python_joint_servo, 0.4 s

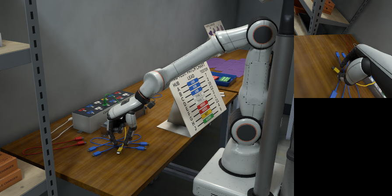R joints -21 -8 133 16 20 -32, 497 214 924, 3 3 -100, 87 50 4, 9, tips 21 45 176, 25 88 178, 7 62 105, -14 57 93, -31 56 84. Torso joints 436. Base. Camera -219 1150 1560, 50 -79 -36, -84 -54 1
arm.servo_j([-0.360, -0.147, 2.324, 0.276, 0.356, -0.557])
arm.gripper.move(0.009)
arm.move_thumb(0.021, 0.045, 0.176)
arm.move_index(0.025, 0.088, 0.178)
arm.move_middle(0.007, 0.062, 0.105)
arm.move_ring(-0.014, 0.057, 0.093)
arm.move_little(-0.031, 0.056, 0.084)
torso.move(0.436)
base.move(0.000, 0.000, 0.000)

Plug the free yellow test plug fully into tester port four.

arm.servo_j([-0.397, -0.104, 2.235, -0.244, 0.486, 0.059])
arm.move_thumb(0.021, 0.045, 0.177)
arm.move_index(0.024, 0.089, 0.178)
arm.move_middle(0.007, 0.062, 0.106)
arm.move_little(-0.030, 0.056, 0.084)
